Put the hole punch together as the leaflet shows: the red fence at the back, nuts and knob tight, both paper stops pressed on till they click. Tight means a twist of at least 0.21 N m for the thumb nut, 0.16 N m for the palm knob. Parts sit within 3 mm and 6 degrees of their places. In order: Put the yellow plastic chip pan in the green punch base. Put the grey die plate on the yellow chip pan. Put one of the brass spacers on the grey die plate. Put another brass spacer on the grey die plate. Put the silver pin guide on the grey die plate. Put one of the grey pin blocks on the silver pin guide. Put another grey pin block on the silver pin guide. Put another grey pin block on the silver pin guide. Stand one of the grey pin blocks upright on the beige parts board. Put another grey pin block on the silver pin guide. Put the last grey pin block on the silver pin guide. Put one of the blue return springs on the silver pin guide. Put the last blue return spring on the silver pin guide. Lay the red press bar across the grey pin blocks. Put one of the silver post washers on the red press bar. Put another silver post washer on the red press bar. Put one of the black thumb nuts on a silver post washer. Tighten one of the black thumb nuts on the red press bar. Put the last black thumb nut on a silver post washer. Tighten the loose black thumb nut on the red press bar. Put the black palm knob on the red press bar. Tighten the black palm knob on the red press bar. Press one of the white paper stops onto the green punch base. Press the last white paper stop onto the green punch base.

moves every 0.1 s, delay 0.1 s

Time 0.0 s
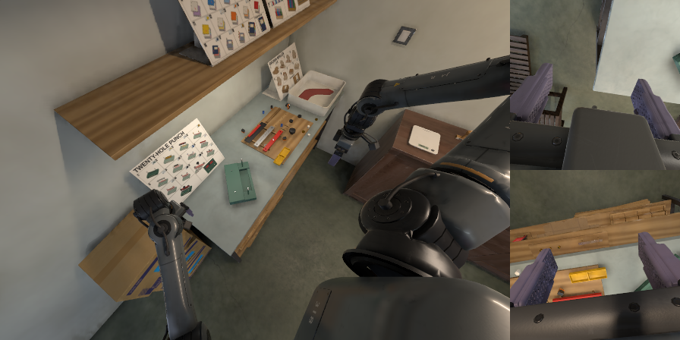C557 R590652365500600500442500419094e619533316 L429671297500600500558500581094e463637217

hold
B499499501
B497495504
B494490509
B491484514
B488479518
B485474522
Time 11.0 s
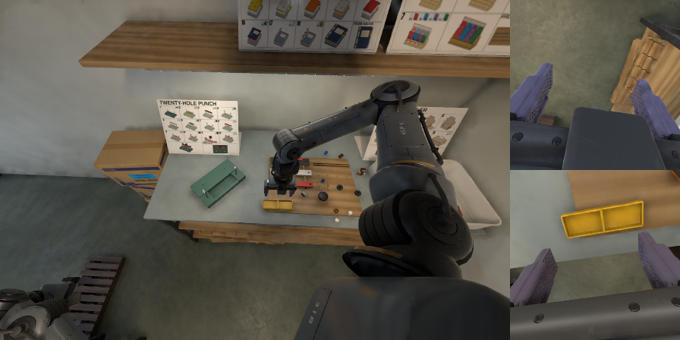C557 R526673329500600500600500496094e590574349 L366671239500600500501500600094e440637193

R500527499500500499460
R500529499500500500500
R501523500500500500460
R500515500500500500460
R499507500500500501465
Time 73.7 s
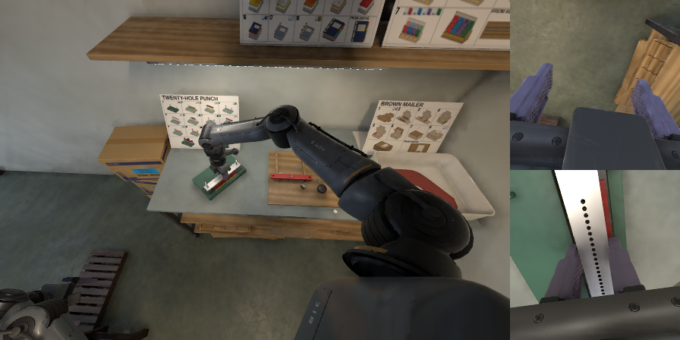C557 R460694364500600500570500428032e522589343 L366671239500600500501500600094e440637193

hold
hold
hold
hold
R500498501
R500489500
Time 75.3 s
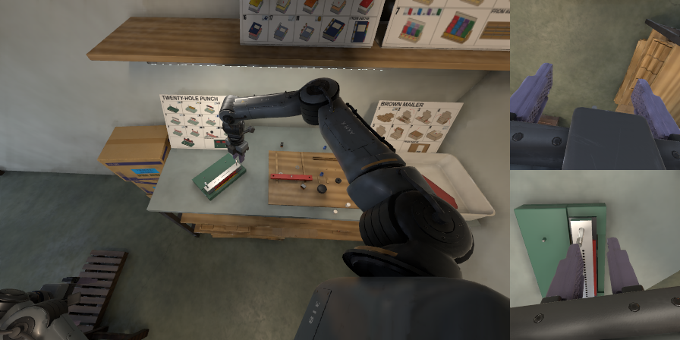C557 R487674381499600500583500444030e551574353 L366671239500600500501500600094e440637193

R551505533500488500500
R551509532500489500500
R551511532501489500500
R551511532501489500500
R551511532500489499500e512501499
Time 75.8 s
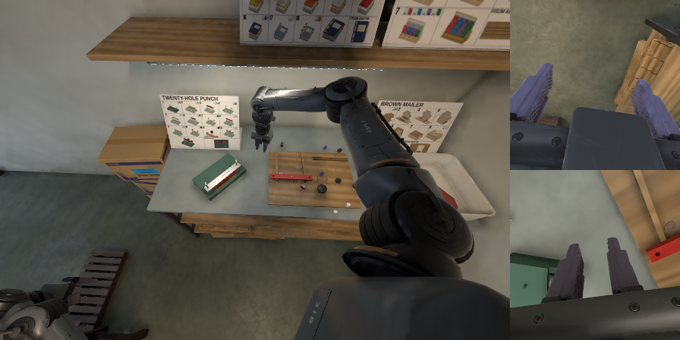C557 R515678398499600500593501464030e566576354 L366671239500600500501500600094e440637193

R549511532500489500500
R546511531500489500500
R542510527501491500500
R533507522501493500500
R523505515500495500500
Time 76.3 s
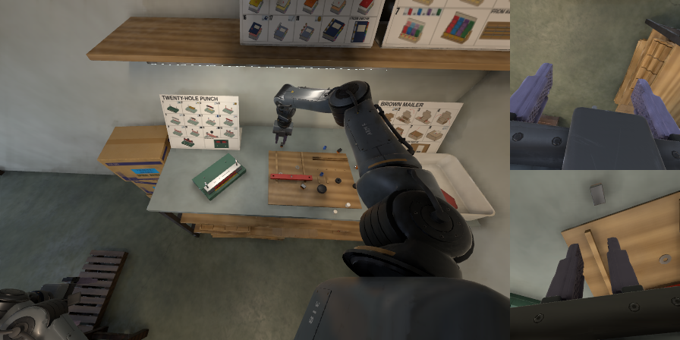C557 R541683414499600500598501482030e567579353 L366671239500600500501500600094e440637193

R515504509500496500500
R507502505
hold
hold
hold
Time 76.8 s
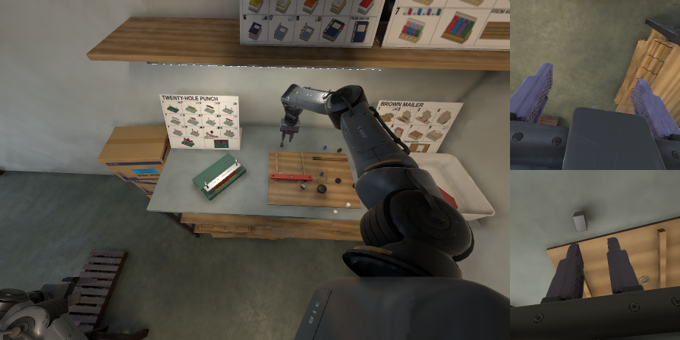C557 R546685418499600500599501487030e566581353 L366671239500600500501500600094e440637193

B503499500
B511496500
B518493500
B516493500
hold
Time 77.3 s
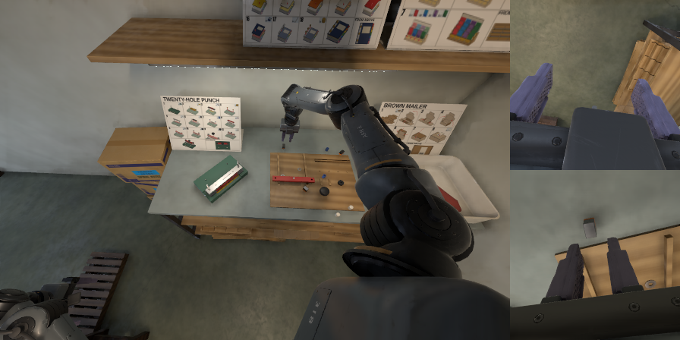C557 R546684418499600500599501487030e566581353 L366671239500600500501500600094e440637193

hold
hold
hold
hold
hold
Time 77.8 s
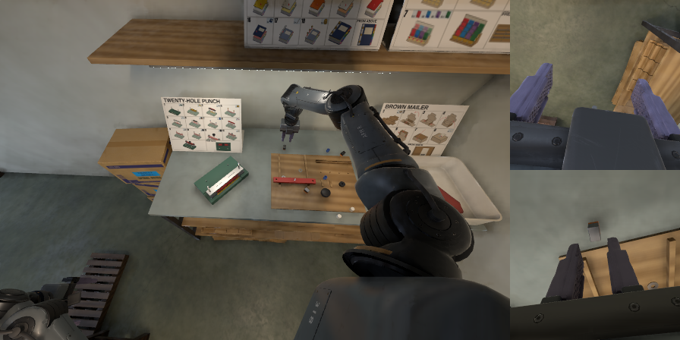C557 R546684418499600500599501487030e566581353 L366671239500600500501500600094e440637193

hold
hold
R499508500
R499517500
R499524499
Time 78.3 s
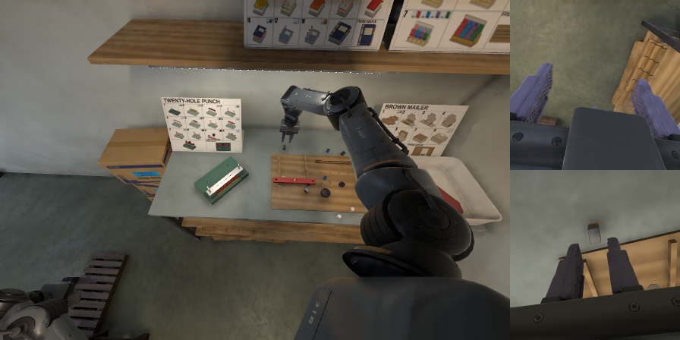C557 R546688418500600500599500486030e564583353 L366671239500600500501500600094e440637193

R499526500
R500524500
R500520500
R500515500
R500510500
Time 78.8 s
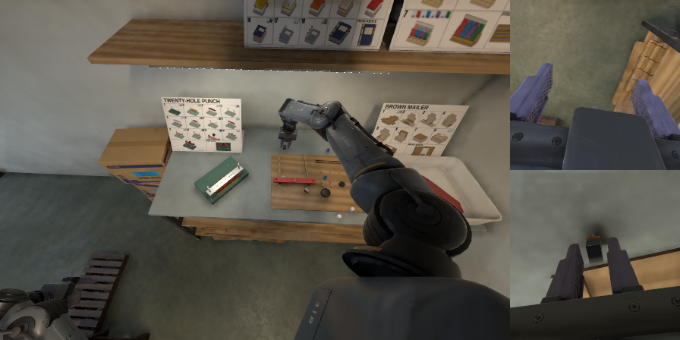C557 R546700418499600499599500487030e558593351 L366671239500600500501500600094e440637193

Re496508498
R500501501
hold
R499500500500501500470
hold
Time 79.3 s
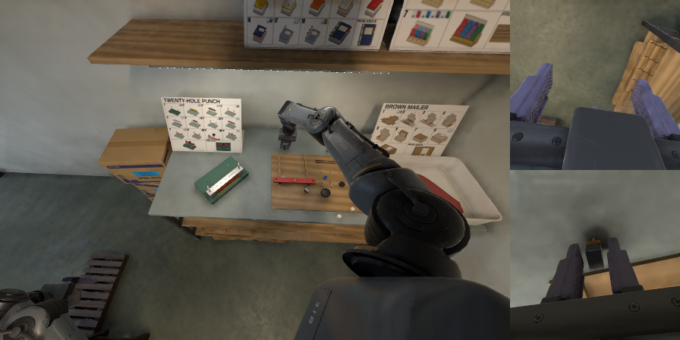C557 R546701418499600500599501486030e556595350 L366671239500600500501500600094e440637193

hold
hold
hold
hold
hold
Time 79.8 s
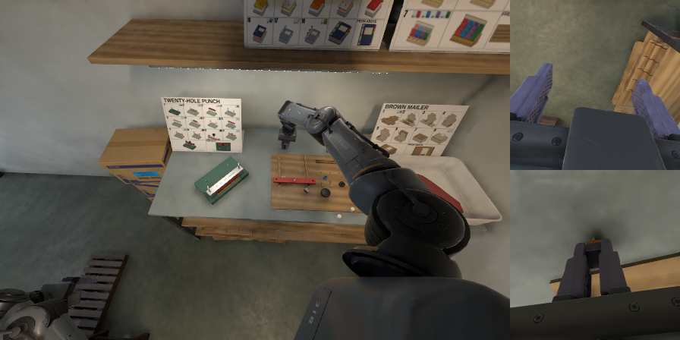C557 R546701418499600500599501486015e556595350 L366671239500600500501500600094e440637193

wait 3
R500488500
R500475499
R496463498
R489459492500502500500
R474465480499506500500
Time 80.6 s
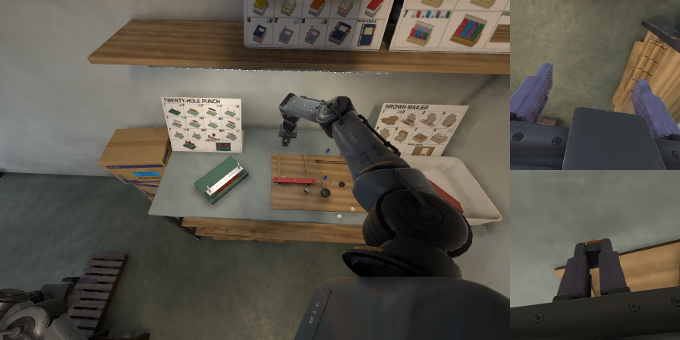C557 R545689417499600500599501485015e567583353 L366671239500600500501500600094e440637193

R461475470499508500500
R454483465499509500500
R452485463500510500500e499490502
R451486463500510500500
R451486463499510500500
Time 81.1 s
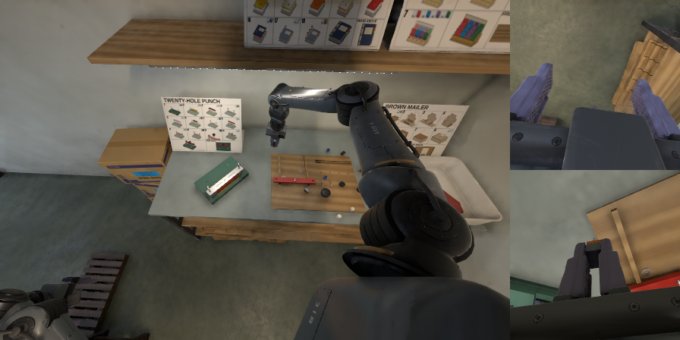C557 R522677400500600501595501469015e570576353 L366671239500600500501500600094e440637193

R451486463499511500500
R451486463500511500500
R451489463499510500500
R451492463499510500500e468497499
R451495463500510500500
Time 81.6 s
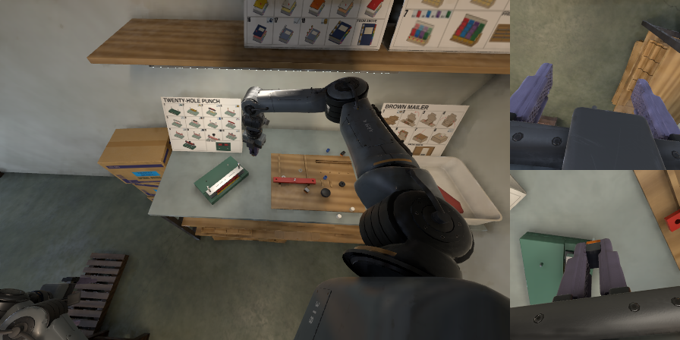C557 R495670380499600500587500451015e556575354 L366671239500600500501500600094e440637193

R450497463500510500500
R451500463499510500500e457497493
R450501463499511500500e455496489
R451502464500511500500e456501486
R455507465500509500500e457504484
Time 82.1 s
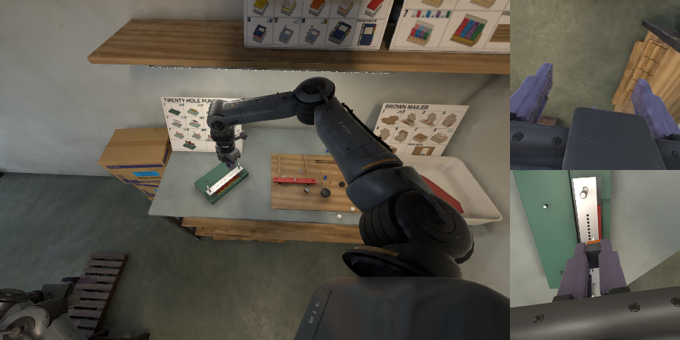C557 R467669360500600500575500434015e533574349 L366670239500600500501500600094e440637193

R468518475500506501500e466505487
R483528487500504501500e480510490
R495526496e489513495
R499518500
R500509501
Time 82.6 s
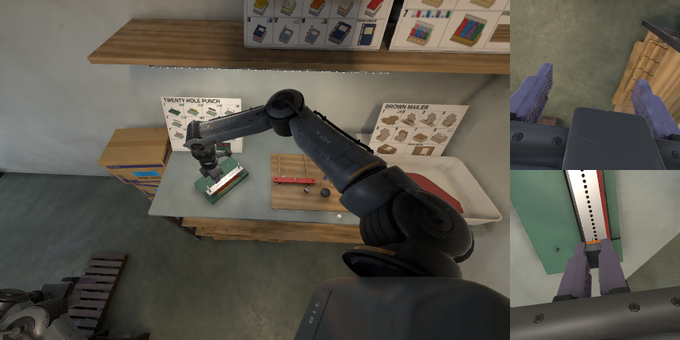C557 R455680351499600500569500428015e522579344 L366671239500600500501500600094e440637193

hold
R500500500
hold
R500500500
R500502500
R500504500
R501505500
